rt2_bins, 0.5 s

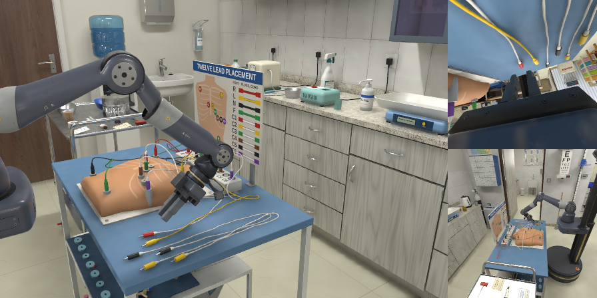R 475 -117 58, -74 8 -67, -11 -99 0, 21. Base. Camera 110 -986 563, 51 80 -32, 84 -54 -1

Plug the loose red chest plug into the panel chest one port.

0 110 130 118 130 134 125 207 128 128 128
